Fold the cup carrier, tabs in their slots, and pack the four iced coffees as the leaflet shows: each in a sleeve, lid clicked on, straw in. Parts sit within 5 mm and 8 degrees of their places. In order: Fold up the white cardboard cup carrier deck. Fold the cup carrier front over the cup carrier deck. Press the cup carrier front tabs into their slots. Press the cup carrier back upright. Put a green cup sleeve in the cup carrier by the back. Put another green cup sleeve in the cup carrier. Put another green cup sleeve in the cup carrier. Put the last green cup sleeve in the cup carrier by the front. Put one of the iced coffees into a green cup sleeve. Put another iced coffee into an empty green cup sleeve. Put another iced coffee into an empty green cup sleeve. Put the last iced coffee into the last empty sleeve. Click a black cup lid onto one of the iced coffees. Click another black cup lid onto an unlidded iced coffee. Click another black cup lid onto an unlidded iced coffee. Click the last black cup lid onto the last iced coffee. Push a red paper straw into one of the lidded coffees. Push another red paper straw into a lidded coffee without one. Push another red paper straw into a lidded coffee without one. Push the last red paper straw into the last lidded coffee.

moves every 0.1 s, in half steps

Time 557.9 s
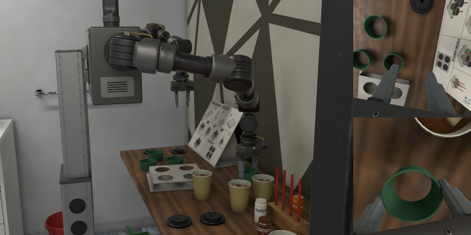C511 R570632629501600500430501429079e551523584 L507581739500600500599500514042e473489783

R477398531
R466414547e504440526
R457432560
R457458560
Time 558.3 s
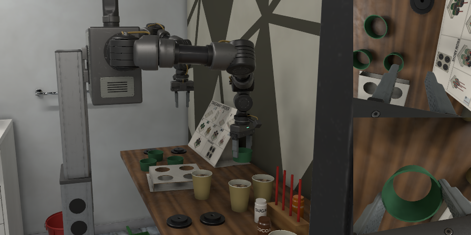C511 R564612638501600500430500429079e552511587 L507580739500600500599500514042e473489783

R466480547
R479494527
L501500497
hold
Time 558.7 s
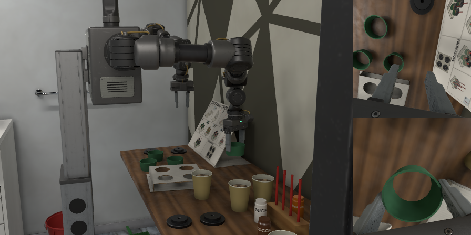C511 R559609645500600500430500429079e552510592 L507581739500600500599500514042e473489783

hold
R500500500
B496500500
B486500500
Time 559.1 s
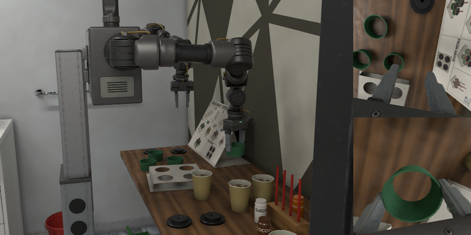C511 R559609645500600500430500429079e551510592 L507581739500600500599500514042e472489783

B471500501
B457500501
B447500501
B442500501
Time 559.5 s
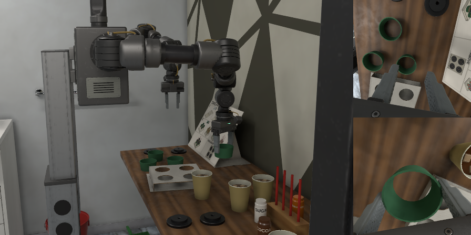C511 R547610642499600500430499429079e535510588 L495581736499600500599501514042e456489779

B442500501
B446500501
B456500501
B469500501
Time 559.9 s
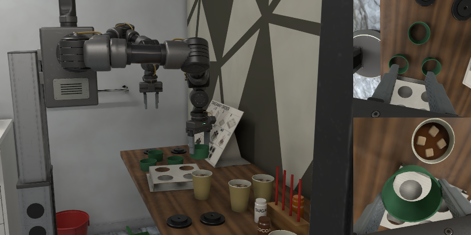C511 R521608636501600500430501428079e513510583 L469580730500600501599500514042e433489774

B484500501
B496500507
B500500522
R505504504 L505504504 B501500538
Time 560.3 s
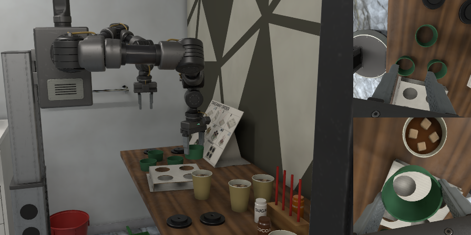C511 R516609636500600500431500427079e510510585 L462580730500600501599500516042e425489774

B501500543
B500500536
L493498500499500498500 B500500518
L503496493
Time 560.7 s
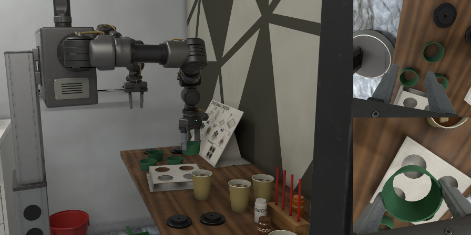C511 R513609653501600499440500420079e514511599 L449581740500600500596500527042e410489778

R506502491
hold
hold
hold
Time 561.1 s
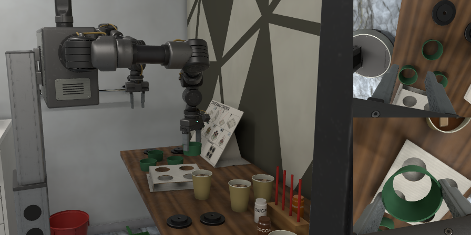C511 R515609651500600500440500420079e514511598 L451580738500600500596500526042e410489778

hold
L497500499
hold
hold
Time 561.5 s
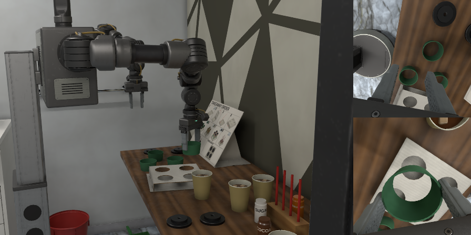C511 R514609652500600500440500420079e514510598 L450581739500600500596500526042e410489778

hold
R497522499
R496548500
R496576498
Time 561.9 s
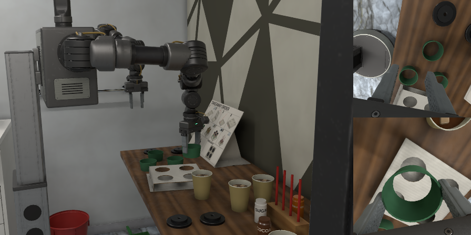C511 R514612651500600500440500420079e513514599 L450581739500600500596500526042e410489778

R498590497
R497588495
R498572497
R497548499
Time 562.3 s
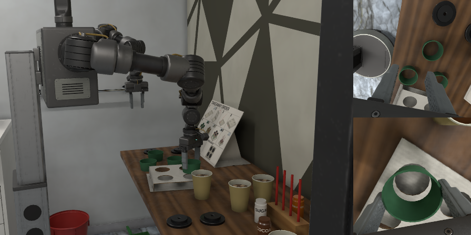C511 R514630651500600500440500420079e511526601 L450581738500600500596500526042e410489778

R498530501
R500514500
hold
hold
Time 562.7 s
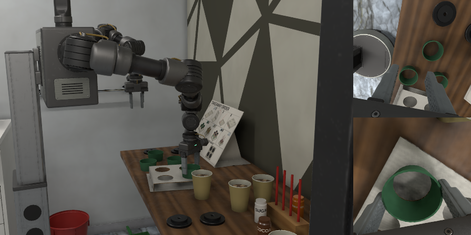C511 R513634651500600500440500420079e510529601 L450581739500600500596500526042e410489778

R500500500500500500514
R500500500500500500513
hold
hold
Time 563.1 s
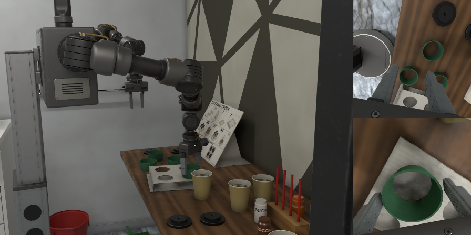C511 R513634651500600500440500420092e510529601 L450581739500600500596500526042e410489778

R500496500 L502500496500500500540
R500476500 L510502475500500500540
R501454497e512462493 L520504449500502500540
R501442487 L530514424500504500540
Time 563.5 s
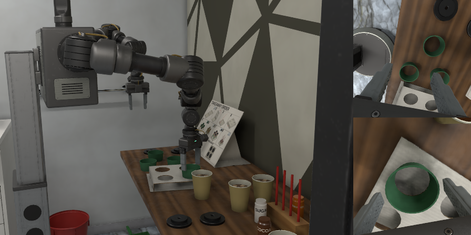C511 R513629651500600500440500420092e511526601 L453581732500600500597500526067e415489776

R499436472 L539528407500506500540
R499424453 L539548405500506500527
R498414440 L537564416500506500500e593542441
R497408428 L529580430500508500500e579558446
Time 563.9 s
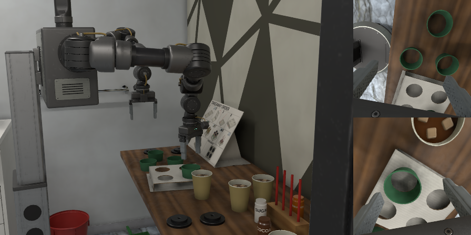C511 R513615643501600500440501420092e516515591 L460590716500600500598500522102e435495765

R495412421 L520592442499508498500e563568451
R493420414 L514602458499508498500
R494426407 L511606469499506498500
R495434402 L509610480500506500500
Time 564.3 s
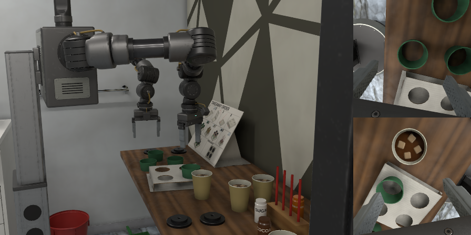C511 R512597623501600500440501420092e518502572 L464613706500600500599500516102e445510756

R494440397e491450399 L506606487500506500500
R493448396 L503590493
R493452391 L500568500501502497500
R494458388 L499536503
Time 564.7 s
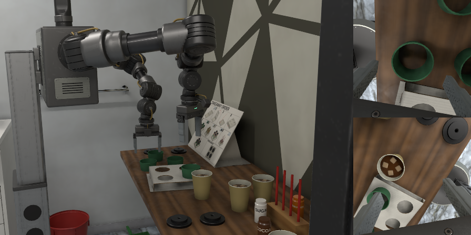C511 R511586602501600500440501420092e515493550 L464629704500600500599500514102e447525752

R494462393
R495472409
R495482432 L500500500
R498492463
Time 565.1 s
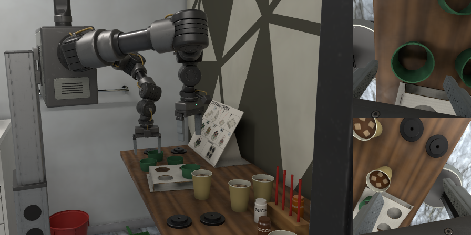C511 R510581585500600500440501420092e508491530 L464630704500600500599500514102e446526752

R500496488
hold
hold
hold
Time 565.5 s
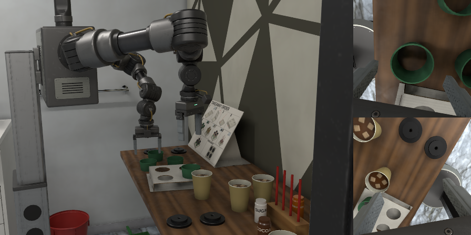C511 R510581585500600500440500420092e507491528 L464630705500600500599500514102e446526752

L499520498
L501540497
L502550499
L501548502498500501500e501526490
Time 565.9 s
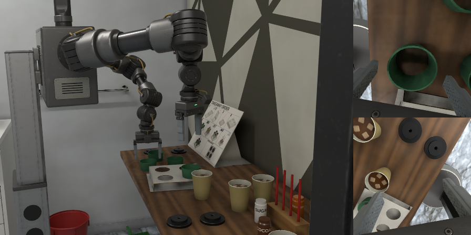C511 R510581585500600500440500420092e507491528 L465638704500600500599500514102e446531750

Re498494501 L500544500e501524490
L499536498
L500522500
hold
